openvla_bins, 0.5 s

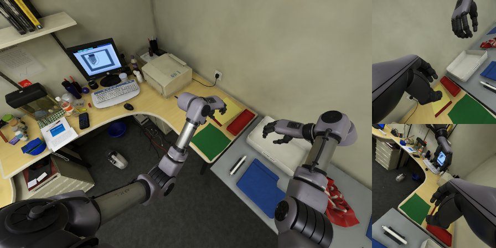R 393 67 641, -8 47 88, -77 -59 24, 33, tips 15 23 124, 23 71 125, 5 71 125, -13 71 122, -33 71 109. L 160 -49 703, 27 39 88, -86 51 4, 32, tips 15 -23 124, 23 -70 125, 5 -70 125, -13 -71 122, -33 -71 109. Base. Camera 1074, 0 -52 -85

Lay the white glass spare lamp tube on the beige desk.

128 132 135 128 128 128 86 128 128 128 128 128 128 128 128 128 128 128 128 128 128 128 128 132 135 128 128 128 85 128 128 128 128 128 128 128 128 128 128 128 128 128 128 128 128 128 128
